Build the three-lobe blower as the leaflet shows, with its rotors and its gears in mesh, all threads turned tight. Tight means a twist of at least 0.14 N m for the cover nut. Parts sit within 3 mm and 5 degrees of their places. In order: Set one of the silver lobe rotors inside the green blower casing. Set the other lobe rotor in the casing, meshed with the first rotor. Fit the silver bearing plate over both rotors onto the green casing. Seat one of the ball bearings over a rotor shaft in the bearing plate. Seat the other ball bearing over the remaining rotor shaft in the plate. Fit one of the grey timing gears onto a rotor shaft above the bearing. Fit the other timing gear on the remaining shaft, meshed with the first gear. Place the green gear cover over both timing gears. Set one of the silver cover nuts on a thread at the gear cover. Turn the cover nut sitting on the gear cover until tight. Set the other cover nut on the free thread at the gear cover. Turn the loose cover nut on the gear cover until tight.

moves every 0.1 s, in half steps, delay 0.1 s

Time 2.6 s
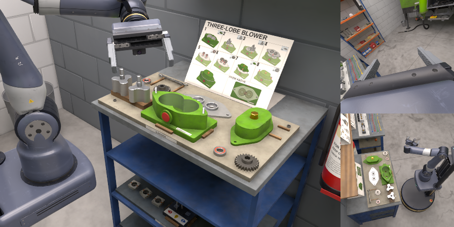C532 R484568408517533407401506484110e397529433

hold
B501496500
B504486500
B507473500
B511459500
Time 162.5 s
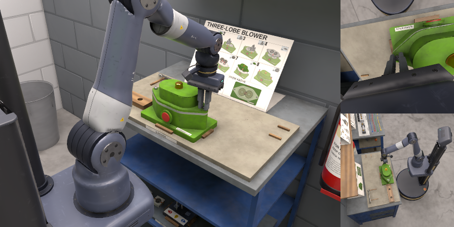C532 R527641487499600499431500572012e478536436

R501500498500618500500
R501500498500616500500
R502500497500614500500
R502500497500616500500
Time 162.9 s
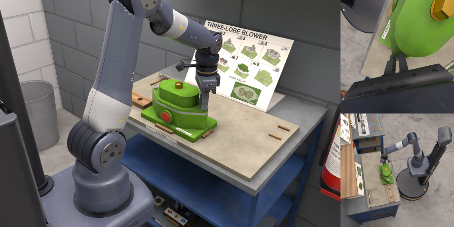C532 R527641487499600499512501599012e478536436

R502500497498616499500
R502500497498616499500
R502500497500618500500
R502500497500616500500
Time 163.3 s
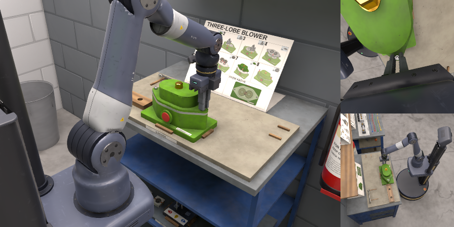C532 R527642487499600500584501554012e478536436

R502500497498614499500
R502500497498610499500
R500500496500570500500
hold
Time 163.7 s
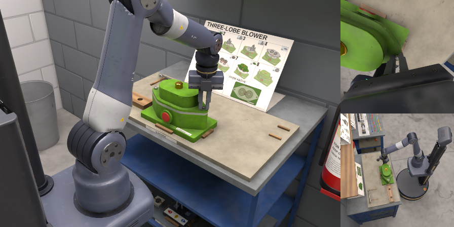C532 R527642487499600500597501478012e479536436

hold
R500500496498500499500
hold
hold
R500500496500498500510
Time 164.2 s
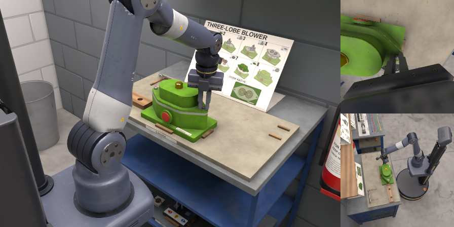C532 R527642487499600500596501473012e478536436

R500500496500498500509
hold
hold
R500498500500492500500
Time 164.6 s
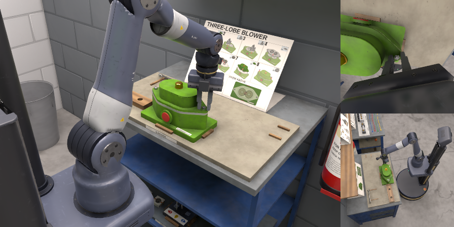C532 R527642487499600500596501473021e478536436

R500498500500452500500
R499498497500408500500
R499498497500388500500
R499500497500384500500
